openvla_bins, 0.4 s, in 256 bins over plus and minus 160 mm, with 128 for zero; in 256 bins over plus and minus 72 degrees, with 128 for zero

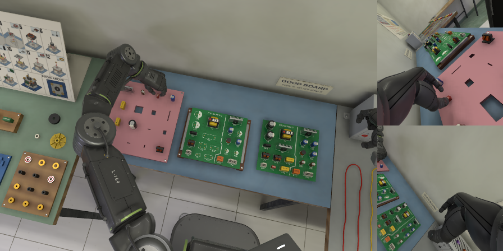R 399 15 684, 0 32 95, -4 -95 32, 29, tips 13 10 104, 12 68 105, 6 37 63, -8 34 56, -18 32 50. L -110 -113 1054, 0 33 94, -97 -23 8, 7, tips 12 -25 105, 13 -53 105, 5 -37 62, -8 -34 55, -18 -33 50. Base. Camera 1009, 0 -32 -95

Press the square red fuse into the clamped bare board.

128 128 128 128 128 128 93 128 128 128 128 128 128 128 128 128 128 128 128 128 128 128 128 128 128 128 128 128 23 128 128 128 128 128 128 128 128 128 128 128 128 128 128 128 128 128 128
